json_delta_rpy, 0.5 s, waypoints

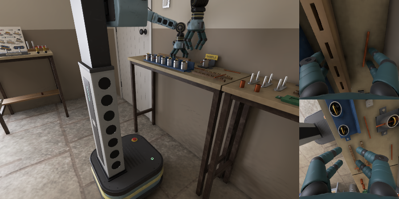R 384 -174 961, 0 1 -100, 94 -33 -1, 32, tips 19 -24 131, 19 24 131, -19 24 131, -19 -24 131. L 531 80 836, 0 0 -100, 98 -18 0, 90, tips 19 53 131, 19 -53 131, -19 -53 131, -19 54 131. Base. Camera -314 -755 1063, 51 74 -43, 82 -57 -1

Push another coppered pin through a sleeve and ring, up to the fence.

{"right": {"position": {"x": 0.0, "y": 0.2, "z": 0.0}, "rotation": {"roll": -0.1, "pitch": 0.0, "yaw": 0.0}, "thumb": {"thumb_x": 0.0, "thumb_y": 0.5, "thumb_z": -0.1}, "index": {"index_x": 0.0, "index_y": -0.7, "index_z": -0.1}, "middle": {"middle_x": 0.0, "middle_y": 0.1, "middle_z": -0.1}, "ring": {"ring_x": 0.0, "ring_y": -0.1, "ring_z": -0.1}}, "left": {"position": {"x": -9.1, "y": 1.5, "z": -1.8}, "grip": 0.80, "thumb": {"thumb_x": 0.0, "thumb_y": 0.6, "thumb_z": -0.3}, "index": {"index_x": 0.0, "index_y": 0.6, "index_z": -0.3}, "middle": {"middle_x": 0.0, "middle_y": 0.2, "middle_z": 0.1}, "ring": {"ring_x": 0.0, "ring_y": -0.1, "ring_z": 0.1}}, "base": {"forward": 0.0, "left": -0.2, "turn_left": 0.0}}
